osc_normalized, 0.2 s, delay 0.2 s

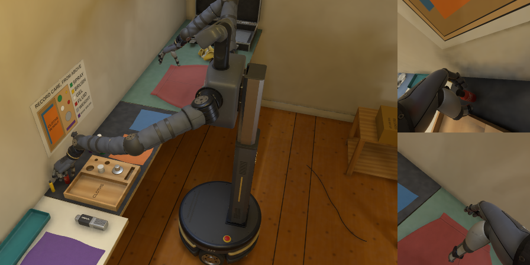R 440 -424 235, 0 0 -100, 100 0 0, 96, tips 15 -12 123, 21 106 124, 4 106 125, -13 107 122, -28 104 102. L 705 428 46, 0 1 -100, -80 -60 0, 40, tips 15 -19 124, 23 -75 125, 7 -74 125, -10 -40 66, -21 -39 60. Base. Camera -189 1435 1343, 17 -74 -65, -97 -24 1

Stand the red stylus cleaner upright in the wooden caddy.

[0.000, 0.000, 0.000, 0.000, 0.000, 0.000, -1.00, 0.000, 0.000, 0.000, 0.000, 0.000, 0.000, 0.000, 0.000, 0.000, 0.000, 0.000, 0.000, 0.000, 0.000, 0.000, 0.000, 0.000, 0.000, 0.000, 0.000, 0.000, 0.36, -0.001, -0.032, 0.000, 0.000, 0.032, 0.000, 0.000, 0.026, -0.003, 0.000, 0.000, 0.000, 0.000, 0.000, 0.000, 0.000, 0.000, 0.000]
